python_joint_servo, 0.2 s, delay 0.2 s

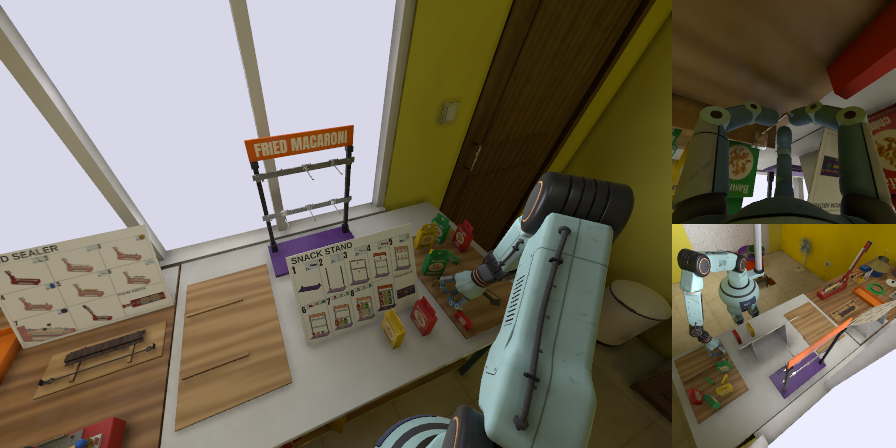R joints 53 52 101 -131 -31 -10, 364 -368 814, 30 16 -94, -7 99 15, 14, tips 0 -15 132, 13 7 132, -13 8 132. Torso joints 318. Base. Camera 47 180 1578, 70 -26 -66, -35 -94 0
arm.servo_j([0.930, 0.915, 1.756, -2.278, -0.543, -0.175])
arm.gripper.move(0.014)
arm.move_thumb(0.000, -0.015, 0.132)
arm.move_index(0.013, 0.007, 0.132)
arm.move_middle(-0.013, 0.008, 0.132)
torso.move(0.318)
base.move(0.000, 0.000, 0.000)

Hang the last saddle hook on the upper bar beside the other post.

arm.servo_j([0.930, 0.921, 1.754, -2.272, -0.539, -0.182])
arm.gripper.move(0.012)
arm.move_thumb(0.000, -0.013, 0.132)
arm.move_index(0.011, 0.006, 0.133)
arm.move_middle(-0.011, 0.007, 0.132)
